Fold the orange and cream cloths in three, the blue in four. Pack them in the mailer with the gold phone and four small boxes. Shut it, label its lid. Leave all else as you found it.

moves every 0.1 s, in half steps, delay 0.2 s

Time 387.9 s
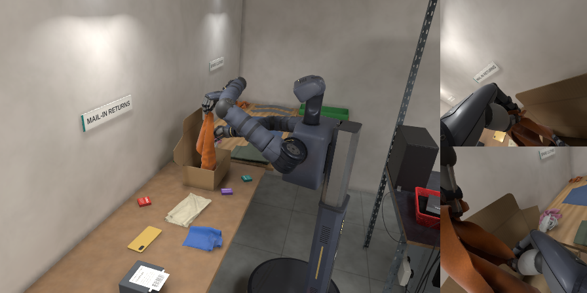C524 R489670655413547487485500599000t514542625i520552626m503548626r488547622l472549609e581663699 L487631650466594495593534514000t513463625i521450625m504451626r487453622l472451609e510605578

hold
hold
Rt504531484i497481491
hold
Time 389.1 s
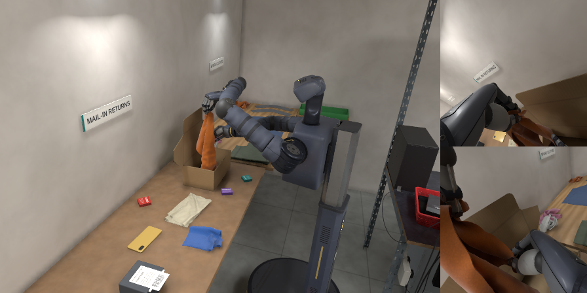C524 R489670656414548485482500598000t515543624i523551626m502546626r488547622l472549609e583661700 L487631650466594495593534512000t513463625i521450625m504451626r487453622l472451609e510604576

R508488516504474492500 L502498490500524500500e493478454
R506490516504474492500 L500500490500524500500e491486456
R504490516504476494500 L498500490500524500500e485496458
R504490514504476494500 L498500490500524498500e483502458
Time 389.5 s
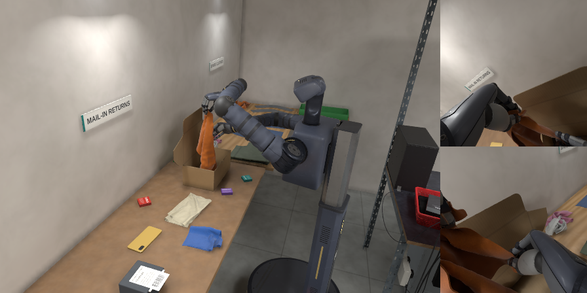C524 R491667658421554471464499593000t515544624i523551626m502546626r488547622l472549609e591657707 L487631648465594501594535495000t513463625i521450625m504451626r487453622l472451609e508599567

R504488514504476492500 L498500490500524498500
R506488516504476492500 L500500490500524500500
R506488516502476494500 L500500490502522500500
R506490516502476494500 L500500490502522500500
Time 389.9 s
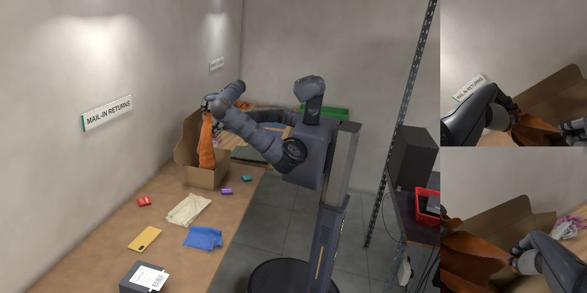C524 R492666661429558460450498587000t515545624i523552626m502546626r488547622l472549609e597654710 L487631646466594507592534480000t513463625i521450625m504451626r487453622l472451609e506600561

R504490514504474492500 L498500490500524500500e481520462
R504490514504474492500 L498500490500524500500e481522464
R504488514504476494500 L498500490500524498500
R506484516510478496500t504528485 L500500492500518498500
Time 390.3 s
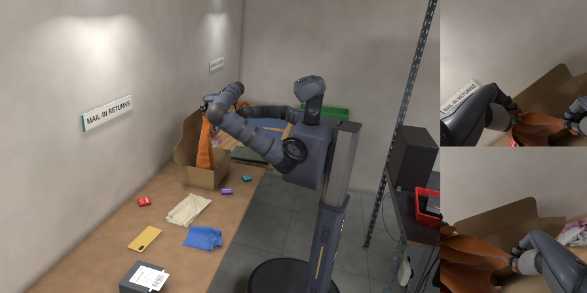C524 R494663664443563448433500574000t515545624i523552626m502546626r488547622l472549609e605649714 L487631644468594514586535463000t513463625i521450625m504451626r487453622l472451609e501604550

R508480518516478496500 L502500496500512500500
R508478518518478496500e510468506 L504500498500510500500
R508478516518478496500e510470504 L504502496498512498500e498504492
R506480516518480496500e508474502 L502502496498512498500
